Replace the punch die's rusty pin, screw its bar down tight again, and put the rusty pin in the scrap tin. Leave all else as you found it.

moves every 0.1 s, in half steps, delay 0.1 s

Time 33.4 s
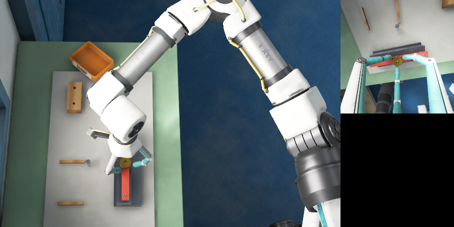C566 R491863374500600499565500576038t500475699i522513700m478513699e547767440

R504498499502642499500e502492499
R501498498502642499500
R503498497500644500500
R501496498500644500500e501492498
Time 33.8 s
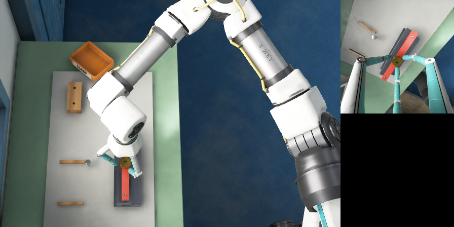C566 R491863374500600500600500493038t500475699i522513700m478513699e547765439

R501496498501642502500
R502498499500642500500
R502498499500642500500e501490496
R502498499500642500500
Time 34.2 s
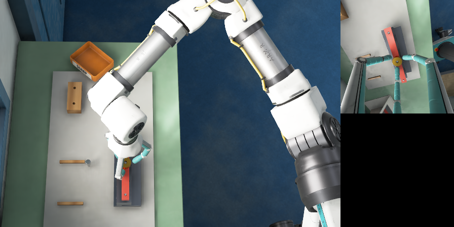C566 R491863374500600500562500421038t500475699i522513700m478513699e547762438

R504498499500642500500
R501498498500618500500
R501496498500574500500
hold
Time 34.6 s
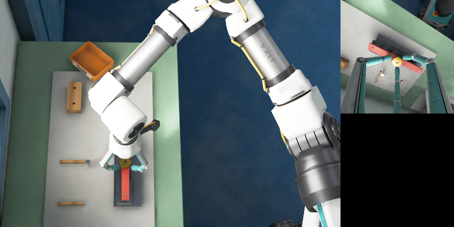C566 R491863374500600500491500400038t500475699i522513700m478513699e547759436

hold
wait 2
Rt500502500i498498500m502499500
R503498497500498500500t500504500i496497500m504498500
R503498497500496500500t500504500i496497500
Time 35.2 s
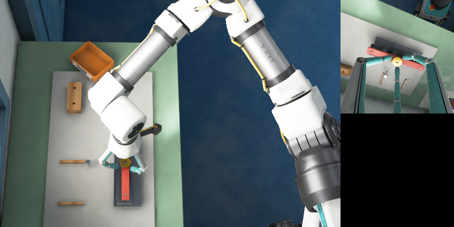C566 R491863374500600500483500402037t500475699i521512700m478513699e547758436

R503498497500492500500t500504500i495498500m503498500
R502498499500478500500t500504500m503498500e503514510
R502498499500460500500t500501500i498499499m500499500
R502498499500426500500t500506498i492495497m507496498
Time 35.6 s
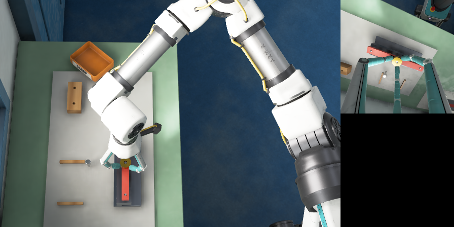C566 R491863374500600500488500401027t500480699i516510700m482510699e547758436

R501498498500394500500t500510496i486490494m514493495e501522512
R501496498501374502500t500512496i484488493m517492494
R501496498501366502500t500512496
R501496498501364502500i483488493e501522510
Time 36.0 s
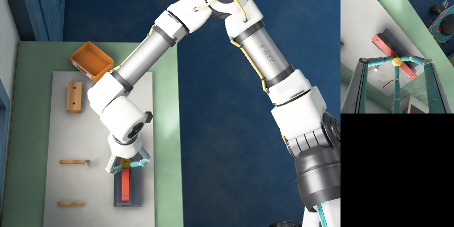C566 R491863374500600500539500408024t500481698i515510699m484509699e547761437

R501496498500362500500t500512496m516492494
R501496498500362500500t500513496m517492494
R501496498500362500500i481487492m518492493e503520512
R503496497501362502500t500514496m519491493
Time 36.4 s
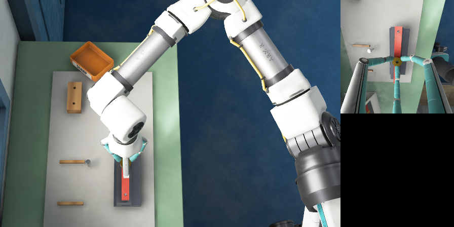C566 R491863374500600500589500455024t500481698i515509699m484509698e547763438

R503496497501362502500i480486492
R503496497501362502500e502518508
R503496497500364500500t500515495i479486491m520490492
R501496498500364500500
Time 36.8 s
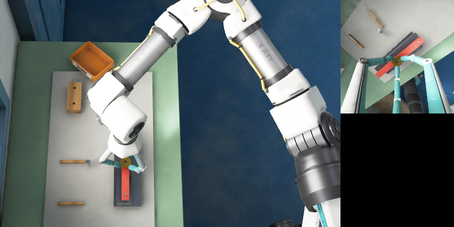C566 R491863374500600500591500542024t500482698i516509699m484509698e547766439

R501496498500364500500t500516495i477485490m521489492e502516508
R501496498500362500500
R503496497500362500500
R503496497500362500500m522489491e502518508
